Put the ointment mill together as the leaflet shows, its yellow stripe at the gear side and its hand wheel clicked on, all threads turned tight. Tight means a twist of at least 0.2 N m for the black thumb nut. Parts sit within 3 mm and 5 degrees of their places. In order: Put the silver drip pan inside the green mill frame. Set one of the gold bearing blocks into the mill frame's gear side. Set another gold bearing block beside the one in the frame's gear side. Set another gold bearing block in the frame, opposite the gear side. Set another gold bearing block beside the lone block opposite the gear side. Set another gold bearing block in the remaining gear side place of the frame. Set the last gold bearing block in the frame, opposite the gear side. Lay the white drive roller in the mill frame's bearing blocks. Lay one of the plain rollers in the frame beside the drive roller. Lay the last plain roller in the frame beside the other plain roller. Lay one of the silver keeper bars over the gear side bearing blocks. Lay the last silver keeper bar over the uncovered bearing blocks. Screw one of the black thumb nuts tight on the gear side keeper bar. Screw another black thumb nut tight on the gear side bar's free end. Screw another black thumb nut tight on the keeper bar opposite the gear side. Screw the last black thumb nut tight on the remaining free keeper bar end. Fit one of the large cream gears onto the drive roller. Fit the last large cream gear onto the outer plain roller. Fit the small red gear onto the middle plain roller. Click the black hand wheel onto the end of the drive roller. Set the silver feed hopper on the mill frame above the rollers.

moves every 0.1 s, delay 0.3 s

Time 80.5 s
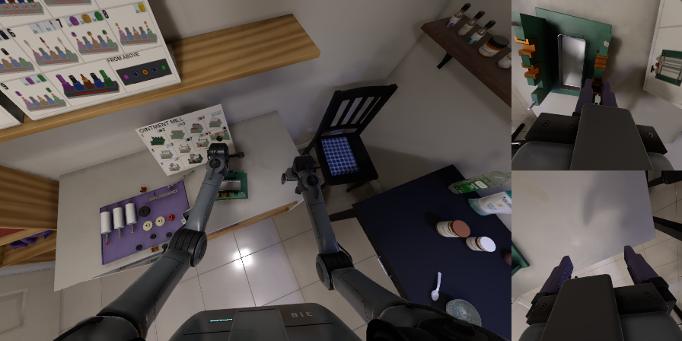C569 R549710314500600500600500506094e562651225 L464712330500600500493500600018e451641242

L500507500
hold
hold
hold
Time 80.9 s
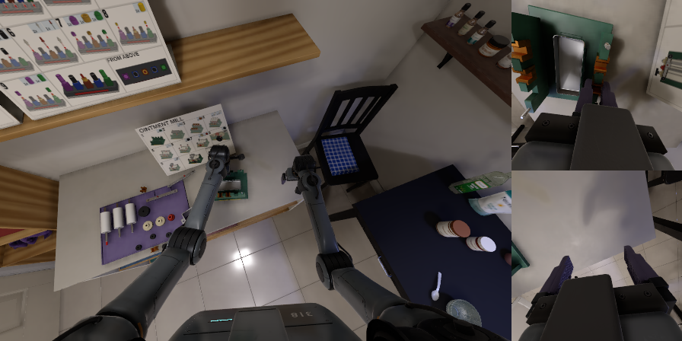C569 R549710314500600500600500506094e562651225 L464717330500600500494500600018e450641243

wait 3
L500491500
L499482499
L497475496500499500500
L495473494
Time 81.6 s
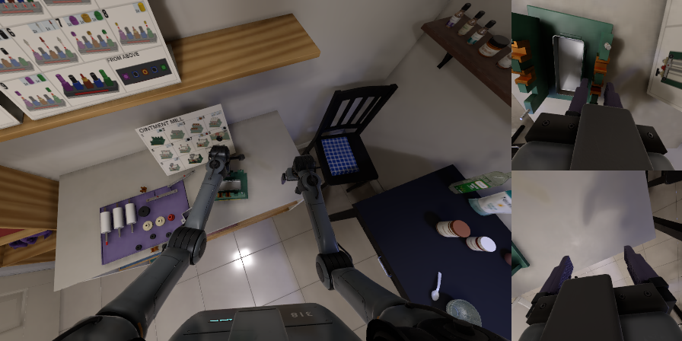C569 R549710314500600500600500506094e562651225 L464717330500600500494500600031e450641243

L496482496
hold
Le505498502
hold
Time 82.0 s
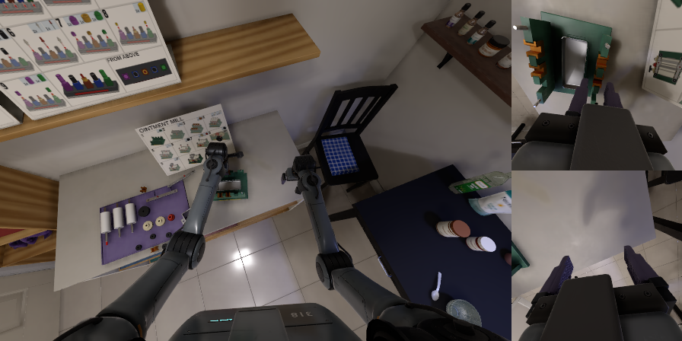C569 R549710314500600500600500506094e562651225 L463707329500600501493499600031e449643239

L494499492500499500504
L479498478500497500500
L468498465500496500500
L462499458500496500500
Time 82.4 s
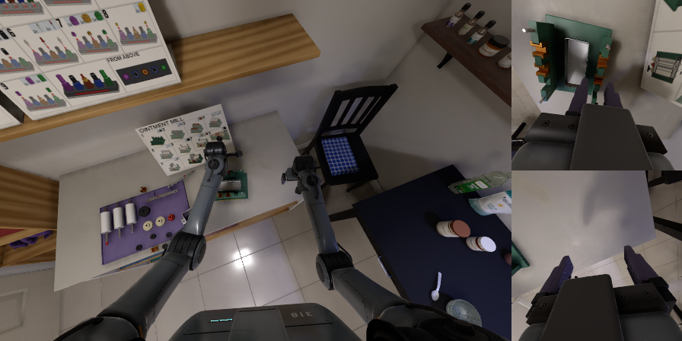C569 R549710314500600500600500506094e562651225 L462706328500600501493499600031e450643239

L460499456500496500500
L459499455499495500500
L459500455499495500500
L459501456500495500500
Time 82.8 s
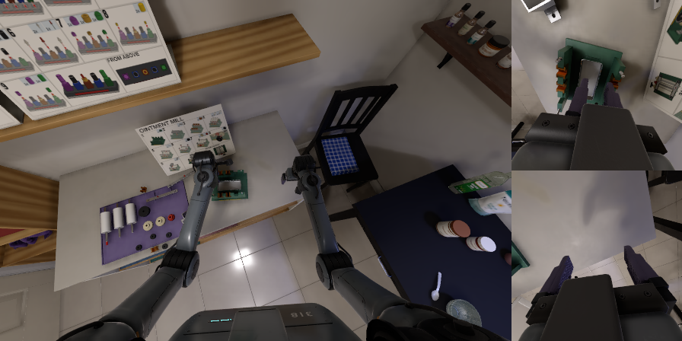C569 R549710314500600500600500506094e562651225 L450705315500600501488499599031e443649225

L460503456500495500500
L460505456499495500500
L460508456499496501500
L461510456499496501500
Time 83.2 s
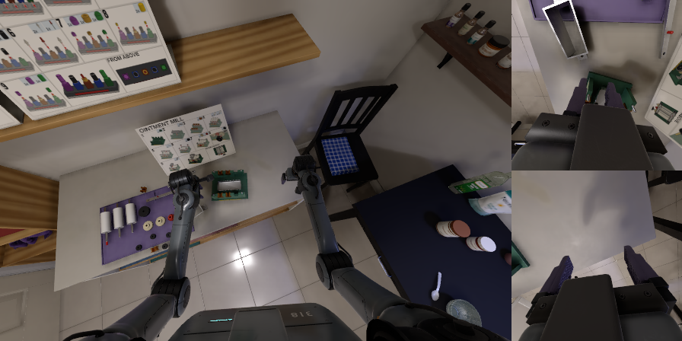C569 R549710314500600500600500506094e562651225 L432704295500600501481499598035e439652205

L460511456500495500500
L460511457500495500500
L461511457500495501500
L460511457499495501500
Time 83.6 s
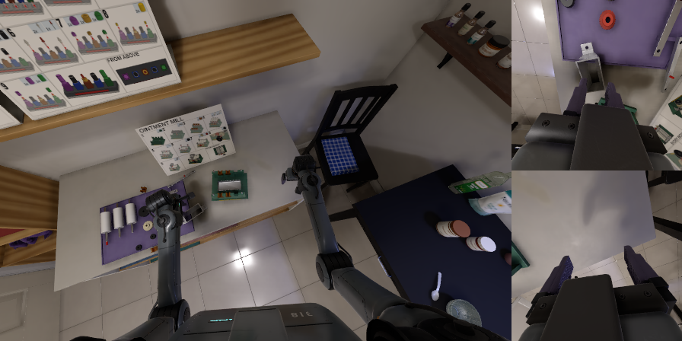C569 R549710314500600500600500506094e562651225 L414708276500600500474500597035e442652190

L460511457499495500500
L460510457500495500500
L463510460500496500500
L467510464500496500500
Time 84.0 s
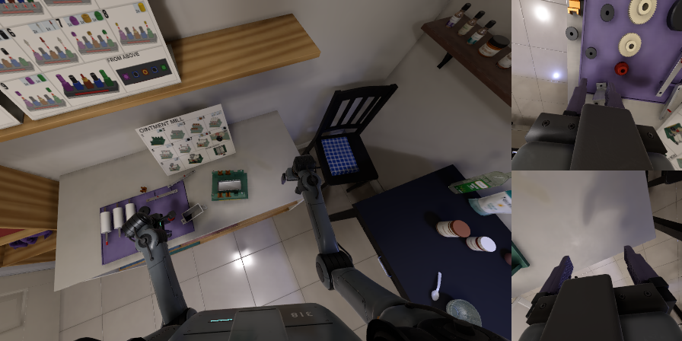C569 R549710314500600500600500506094e562651225 L396712256500600500467500594035e452650186

L475511475500497501500
L486512487
L495510495
L499505499
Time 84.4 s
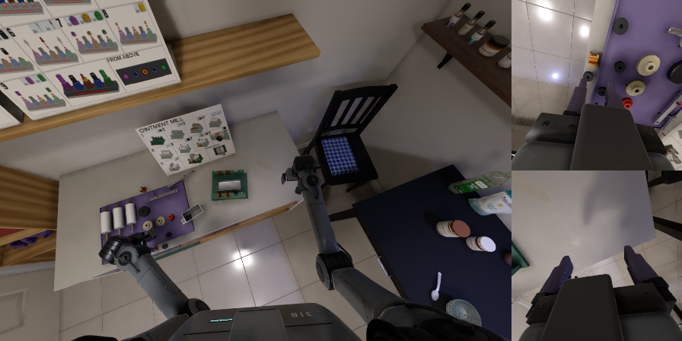C569 R549710314500600500600500506094e562651225 L380717238501600501460500592035e457651193

hold
hold
hold
hold
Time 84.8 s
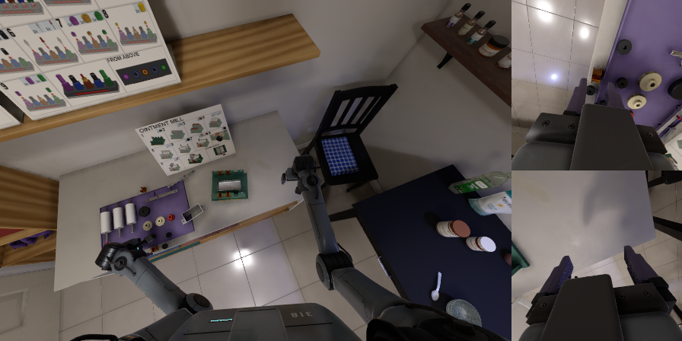C569 R549710314500600500600500506094e562651225 L376721234500600500459500591035e456651195

Le496501505
Le495501509
hold
Le493501511
Le492501512
L499500499e490502517
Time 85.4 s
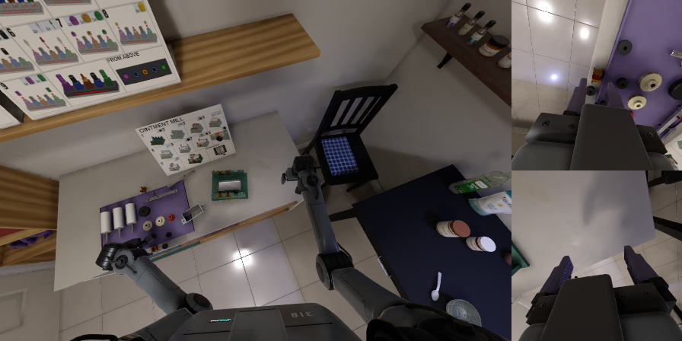C569 R549710314500600500600500506094e562651225 L376721234500600500459500591035e456651196

Le491501516
Le492500514
Le493499517
Le494499520
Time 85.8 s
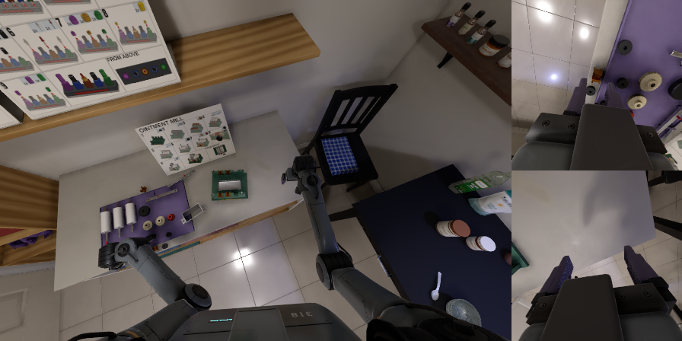C569 R549710314500600500600500506094e562651225 L376721235500600501459499591035e454652202

Le495498523
Le496496527
Le498494532
Le499491535
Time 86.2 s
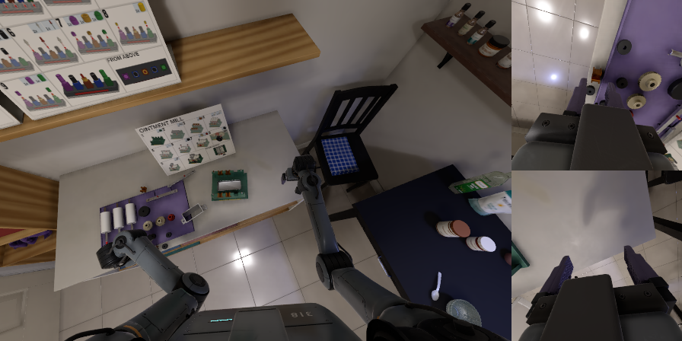C569 R549710314500600500600500506094e562651225 L376721235500600501459499591035e452651210

Le500489537
L500500500499500500500e499487538
Le498485539
Le496483538
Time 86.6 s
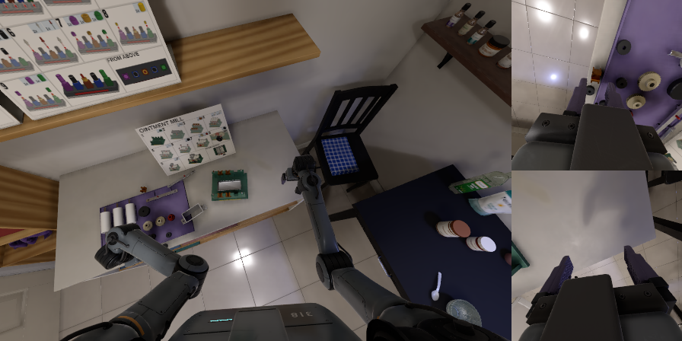C569 R549710314500600500600500506094e562651225 L376721235500600501459499591035e451649223

Le494481537
Le491479536
Le489477536
L500501500e487477531
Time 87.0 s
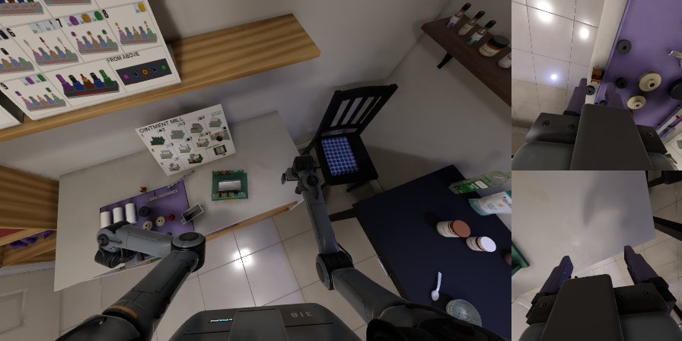C569 R549710314500600500600500506094e562651225 L376721235500600500459500591035e450642240

L500508500e491486517
L501515499
L501517498
L500517499
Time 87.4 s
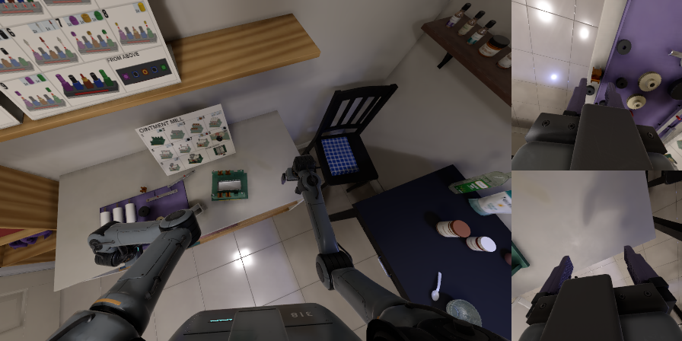C569 R549710314500600500600500506094e562651225 L376721235500600500459500591035e446633255

L499515501
L500512501
L501507500
hold
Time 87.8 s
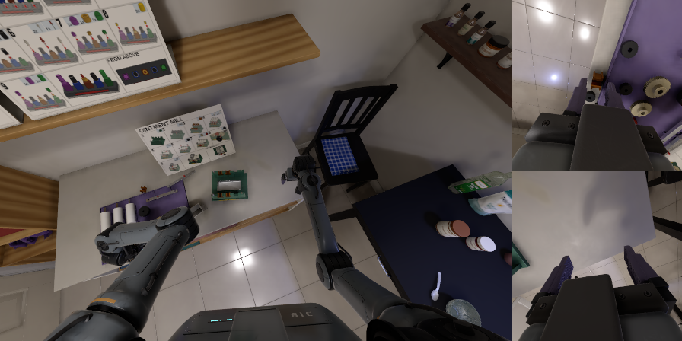C569 R549710314500600500600500506094e562651225 L377728234500600500459500591035e445633255

hold
L500499500500500500465
hold
hold
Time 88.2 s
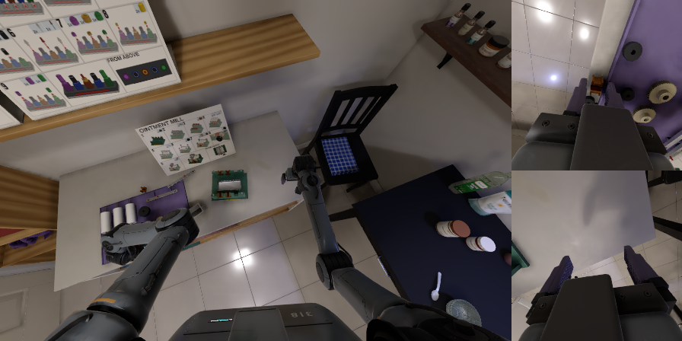C569 R549710314500600500600500506094e562651225 L377732234500600500459500591035e445633254

hold
hold
hold
hold
hold
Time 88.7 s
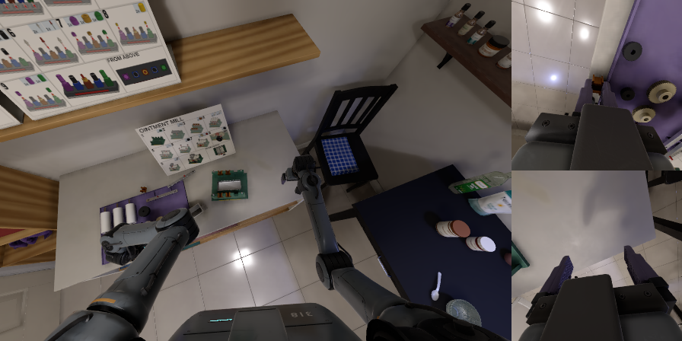C569 R549710314500600500600500506094e562651225 L377731234500600500459500591019e445633254

L500492500
L501482501
L505473507500501500500
L512468515500502500500e513486515
L524473528500503500500e518471528
L534480538500504499500e525460534
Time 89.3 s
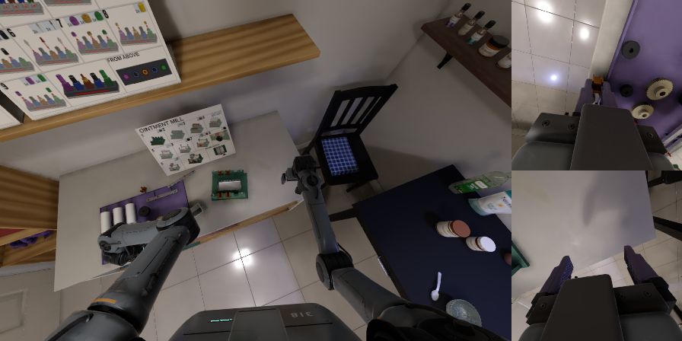C569 R549710314500600500600500506094e562651225 L377728234500600500459500591018e446633255

L540484543500505499500e528452533
L542484542499505500500e528446531
L543484540499505500500e527442527
L546484537500505500500e519434525
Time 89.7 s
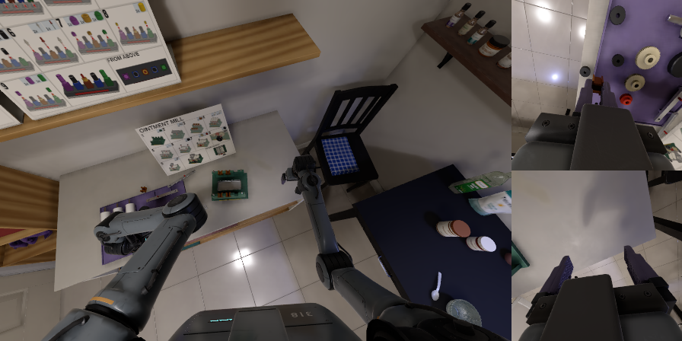C569 R549710314500600500600500506094e562651225 L387716246500600500463500593018e454621265

L549484533500505500500e510428522
L551484531500505500500e505429516
L547485527500504500500e504442508
L529491516500503499500e503468503
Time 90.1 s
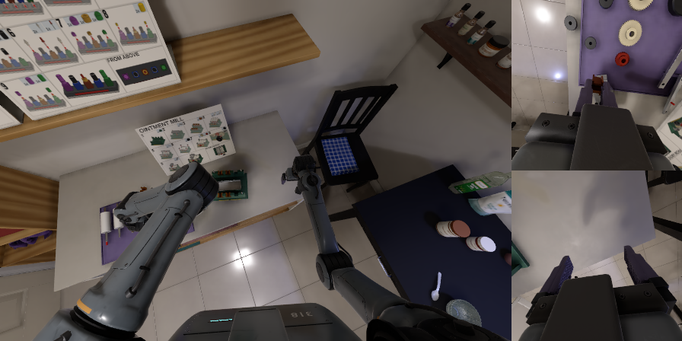C569 R549710314500600500600500506094e562651225 L406709263500600500471500596018e465596278

hold
L500500500
hold
hold
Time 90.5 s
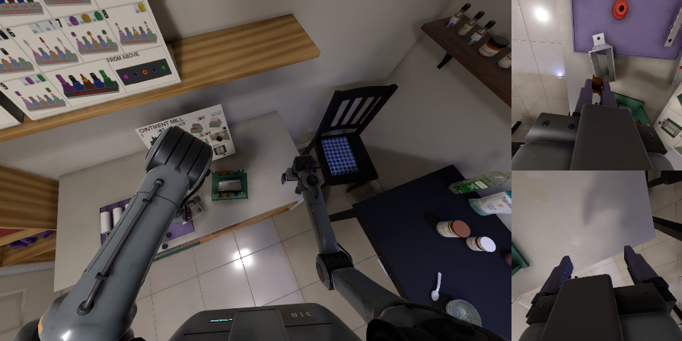C569 R549710314500600500600500506094e562651225 L424703274500600500477500597018e467572282

hold
hold
L495500506501500500500
L488500514502500500500
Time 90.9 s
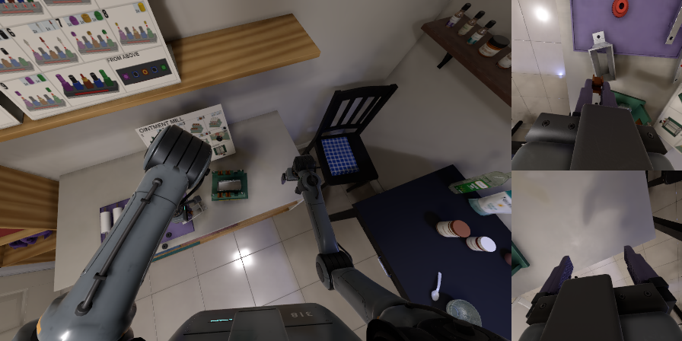C569 R549710314500600500600500506094e562651225 L424703274500600500477500597018e467572282

L479500525504500499500
L471499535507500498500
L466499540508500498500e463501507
L465499542508500498500e464504505
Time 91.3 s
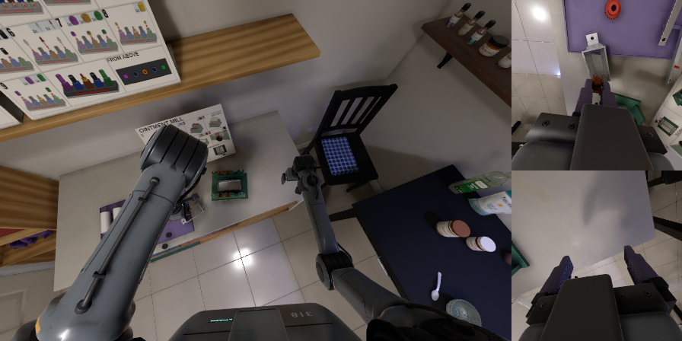C569 R549710314500600500600500506094e562651225 L421703278501600502477498597018e465572283

L464499542508500498500e472512502
L465500541508500498500e479521499
L466500541508499498500e483526497
L469499538507500498500e481524496
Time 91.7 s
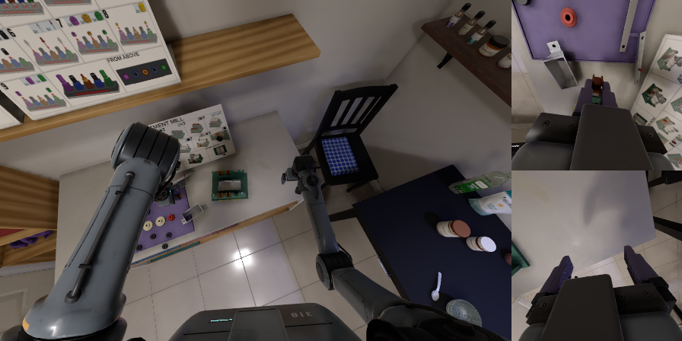C569 R549710314500600500600500506094e562651225 L406703296504599514477488596018e451574285

L477499529506500499500e484517497
L485499518504500499500e491513497
L494500508e497508498
Le498500500
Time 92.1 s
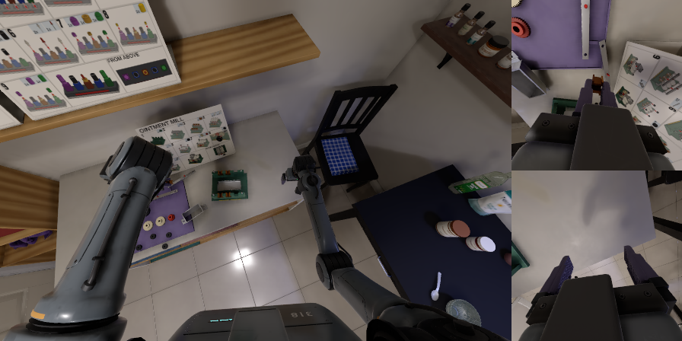C569 R549710314500600500600500506094e562651225 L392703313507597524476478595018e441584284

hold
L500500500
L500500500
Le510512497
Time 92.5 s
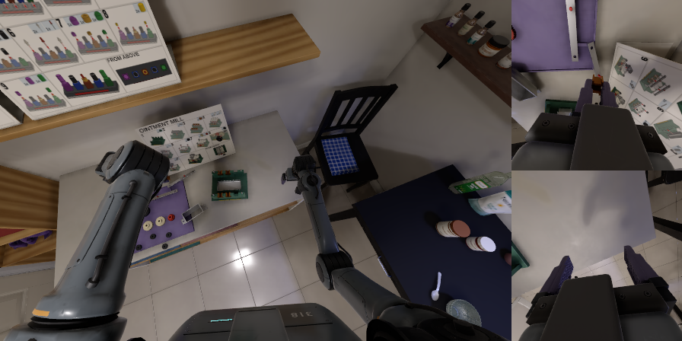C569 R549710314500600500600500506094e562651225 L390703316508596526476476594018e439587283

L499500500e518525493
Le520530490
Le518530488
Le516530487
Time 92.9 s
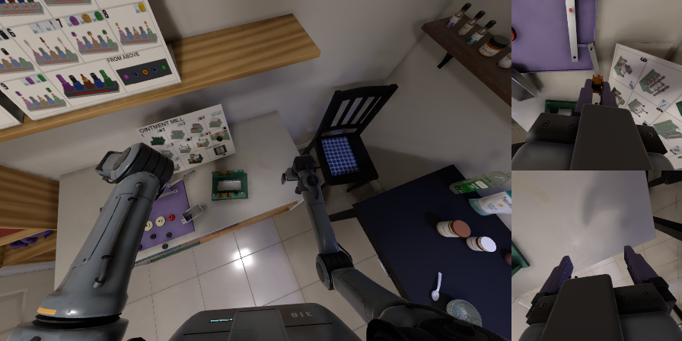C569 R549710314500600500600500506094e562651225 L389703316507596526476476594018e440589283

Le512529486
Le514538480
L503502499500500500500e511534480
L500500500e506528482
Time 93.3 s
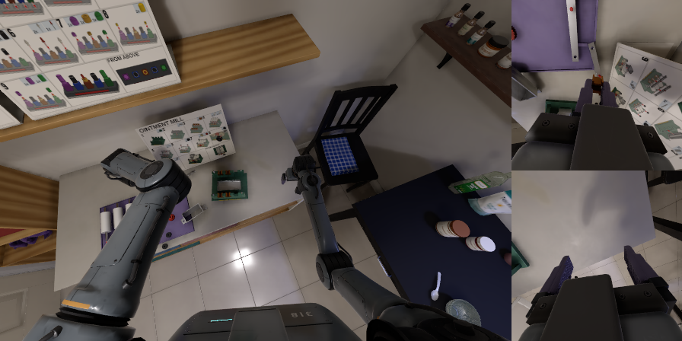C569 R549710314500600500600500506094e562651225 L389703316507596526476476594018e447600279

Le503528481
Le501527479
Le499526478
Le497525478
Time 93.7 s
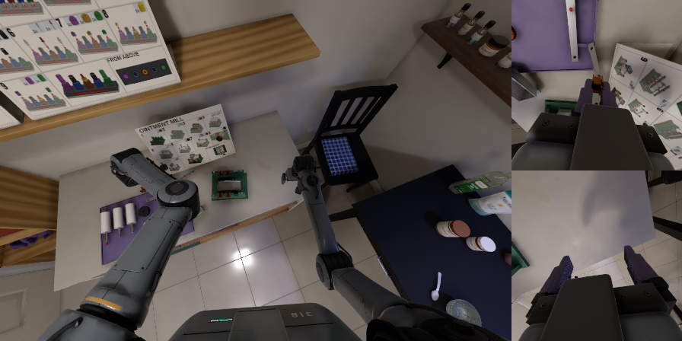C569 R549710314500600500600500506094e562651225 L389703316507596526476476594018e451615271

Le496524477
Le495523476
Le494521476
Le494519476
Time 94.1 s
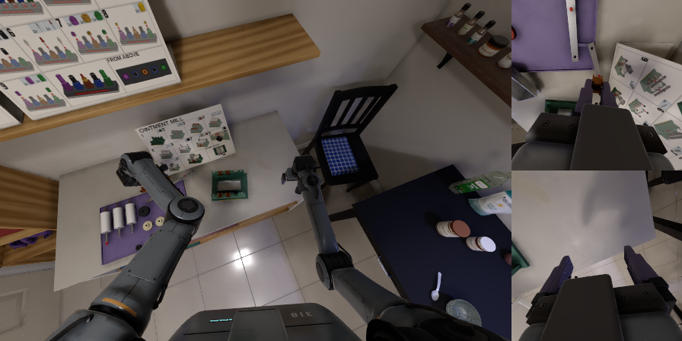C569 R549710314500600500600500506094e562651225 L390703316507596526476477594018e450626261

Le495517477
Le495515478
Le496514479
Le497512480
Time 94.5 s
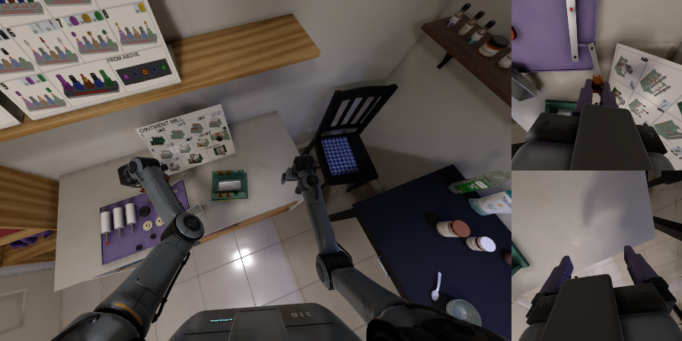C569 R549710314500600500600500506094e562651225 L390703316507596526476477594018e448636251

Le498510482
hold
Le500503495
L501499501
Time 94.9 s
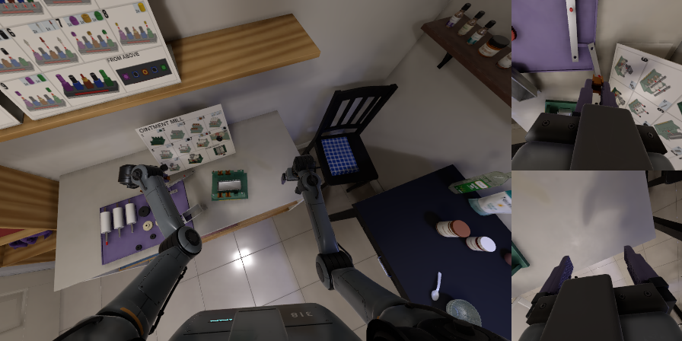C569 R549710314500600500600500506094e562651225 L389703316507596526476477594018e445642242

hold
L500500500
L500500500
L507499499
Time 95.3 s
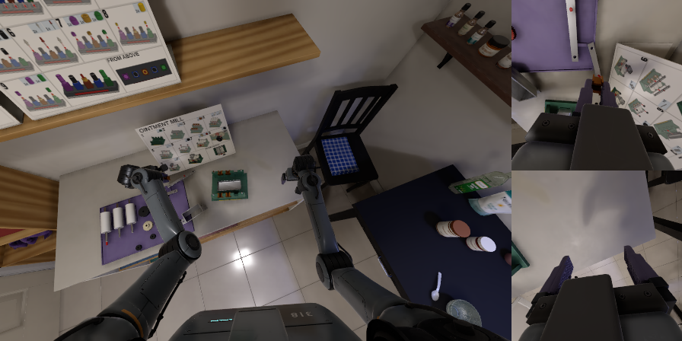C569 R549710314500600500600500506094e562651225 L390703316507596526476476594018e445644238

L517498497499501500500
L532497494497502501500
L544496492496503501500
L553495490495503501500
L557495489495503501500
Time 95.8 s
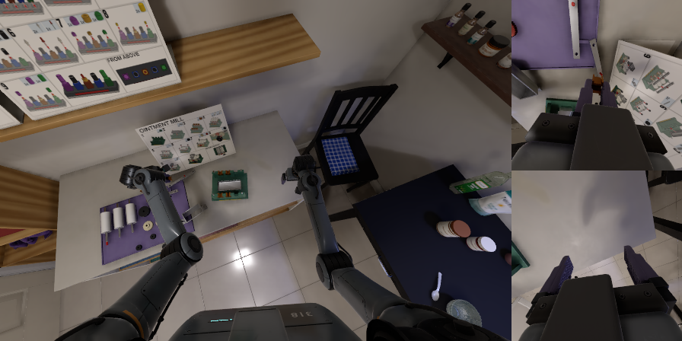C569 R549710314500600500600500506094e562651225 L393702316507596526476477594018e446644236

L557496489495503501500
L557496490495503501500
L557497490495504501500
L557499489494504501500
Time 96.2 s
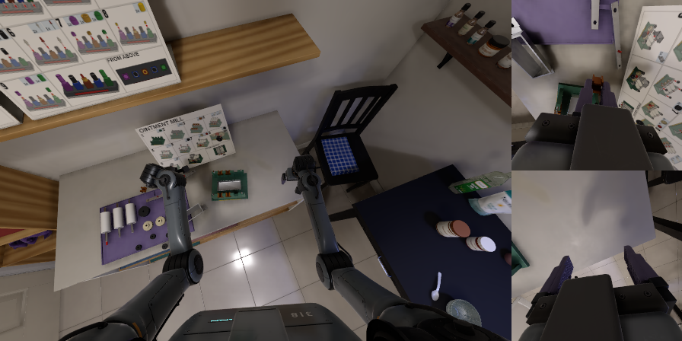C569 R549710314500600500600500506094e562651225 L415700311505598519481483597018e447649224

L558501489494503501500
L557501490495503502500
L557501490495503502500
L555501490495503502500
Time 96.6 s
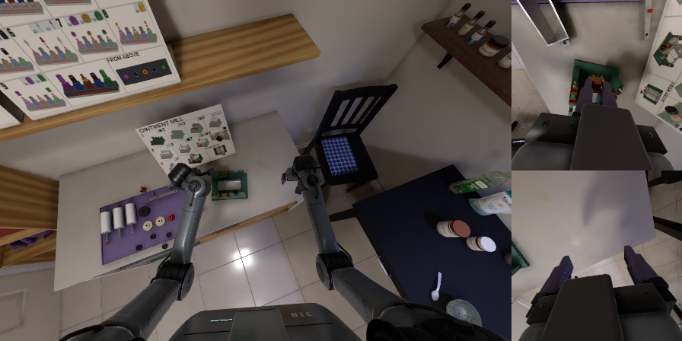C569 R549710314500600500600500506094e562651225 L441699306504599511487490599018e440650219

L546502492496503501500
L535505495497502501500
L520512498
L508519500
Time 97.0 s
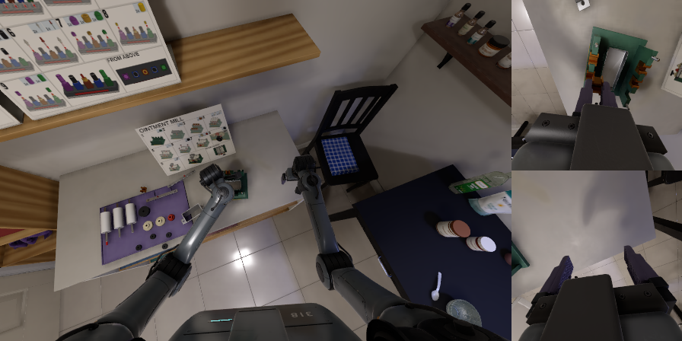C569 R549710314500600500600500506094e562651225 L466700301501600503491497600018e438649224

L502518499
L500511499
L499505500
hold
